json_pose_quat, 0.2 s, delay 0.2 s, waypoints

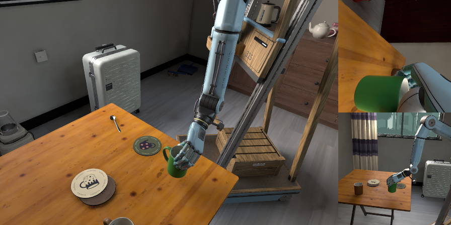R 517 507 747, 69 5 -72, -7 100 0, 70, tips 16 3 125, 21 89 125, 4 88 125, -13 84 122, -28 85 109. Camera 649 1049 1338, -12 -81 -58, -99 11 6
{"arm": {"position": [0.517, 0.507, 0.747], "rotation": [0.373, -0.033, 0.927, 0.012], "gripper": 0.070, "thumb": [0.016, 0.003, 0.125], "index": [0.021, 0.089, 0.125], "middle": [0.004, 0.088, 0.125], "ring": [-0.013, 0.084, 0.122], "little": [-0.028, 0.085, 0.109]}}

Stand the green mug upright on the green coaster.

{"arm": {"position": [0.568, 0.414, 0.756], "rotation": [0.340, -0.263, 0.898, 0.093], "gripper": 0.056, "thumb": [0.014, 0.033, 0.123], "index": [0.020, 0.069, 0.124], "middle": [0.004, 0.081, 0.124], "ring": [-0.013, 0.080, 0.122], "little": [-0.028, 0.086, 0.109]}}
